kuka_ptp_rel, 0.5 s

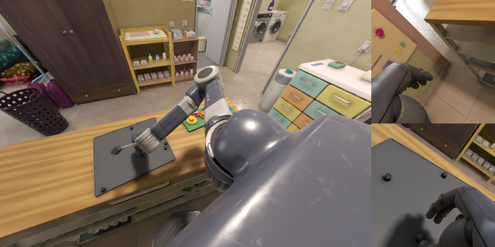R joints 44 89 -118 115 31 -65 118, 473 -151 867, 10 17 -98, 94 -34 4, 35, tips 15 22 124, 24 72 126, 6 72 125, -10 40 66, -22 39 59. L joints 108 4 -62 127 12 -92 -10, 331 410 875, 0 0 -100, -87 -50 0, 96, tips 15 12 123, 21 -106 124, 4 -106 125, -13 -107 122, -28 -104 102. Torso joints 561. Base. Head -50 48. Camera 84 -60 1421, 43 -51 -74, -76 -65 0

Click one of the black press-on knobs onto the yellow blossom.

R: PTP_REL {A1 -6.10, A2 4.40, A3 -2.96, A4 -4.09, A5 7.32, A6 3.56, A7 -13.13}
R: GRIP(31.1)
R: SET_middle({middle_x 0.0, middle_y -1.1, middle_z 0.0})
L: PTP_REL {A1 0.10, A2 -0.29, A3 0.01, A4 0.00, A5 -0.15, A6 0.11, A7 -0.27}
